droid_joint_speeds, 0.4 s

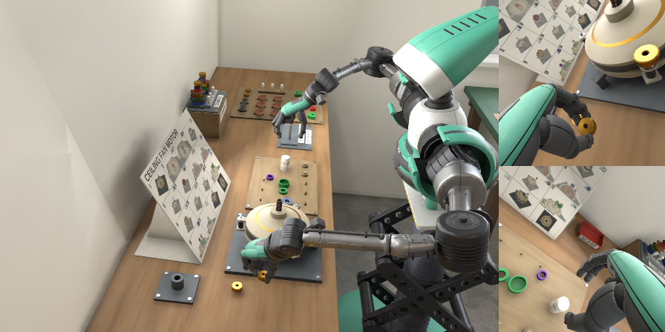R joints 107 76 -93 135 64 -73 62, 448 -215 150, 0 1 -100, 100 1 0, 56, tips 15 11 124, 24 82 125, 7 82 126, -10 40 66, -21 39 60. L joints 128 84 -130 98 117 -50 -43, 489 381 65, -1 0 -100, -70 71 1, 18, tips 14 -30 125, 24 -64 126, 7 -63 125, -10 -43 56, -22 -42 51. Torso joints 228. Base. Camera 456 1283 926, 7 -85 -52, -99 -10 3

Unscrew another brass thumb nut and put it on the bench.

[-0.02, -0.01, 0.00, -0.01, -0.02, 0.01, 0.00, 0.42, 0.000, 0.000, 0.000, 0.000, 0.000, 0.000, 0.000, 0.000, 0.000, 0.000, 0.000, 0.000, 0.000, 0.000, 0.000, -0.51, -0.10, 0.19, -0.11, 0.10, 0.27, -0.20, 0.96, 0.000, 0.000, 0.000, 0.000, 0.000, 0.000, 0.000, 0.000, 0.000, 0.000, 0.000, 0.000, 0.000, 0.000, 0.000, 0.005, 0.000, 0.000, 0.000]
